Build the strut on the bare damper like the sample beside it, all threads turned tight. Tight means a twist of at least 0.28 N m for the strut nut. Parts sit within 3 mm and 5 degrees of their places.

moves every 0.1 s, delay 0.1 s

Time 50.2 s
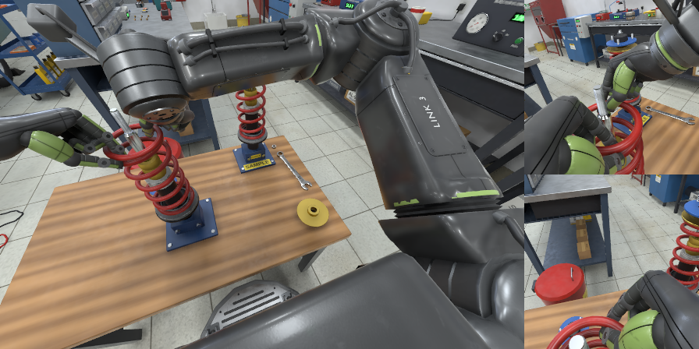C550 R442557330439579506517506598000t515541623i517550623m506545563r490543556l478542551e539520328 L436557308552585509484520403000t515460623i516445625m506455563r490457556l478458551e368549221

R502500504498501500500 L500500501499500500500
R502501503 L500502500
R503501503 L500502499
R503500502 L501501498499500500500
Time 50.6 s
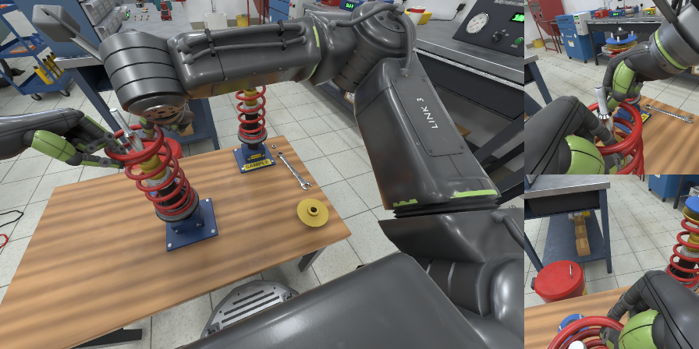C550 R442558330439579505517508598000t515541623i517550623m506545563r490543556l478542551e539521328 L435557308552585508483519403000t515460623i516445625m506455563r490457556l478458551e368549222

hold
Ri505475485 L500501499
hold
R502497499500500500500 L501497499500500500500
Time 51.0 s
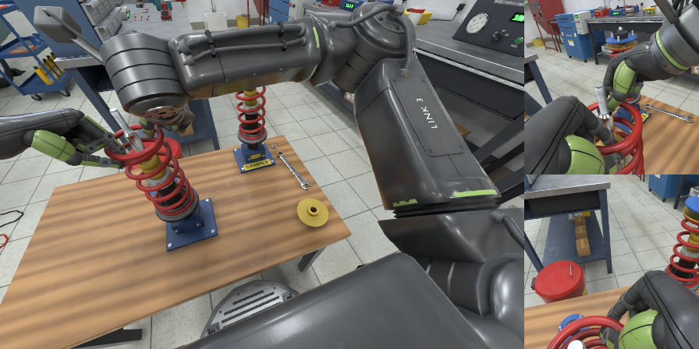C550 R442558330439579505517508598000t515541623i517549623m506545563r490543556l478542551e539521328 L435557308552585507484518403000t516460623i517445625m506455563r490457556l478458551e368549222

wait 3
R502497499 L501497499
hold
Rt506528486
Rt506527485i506476485
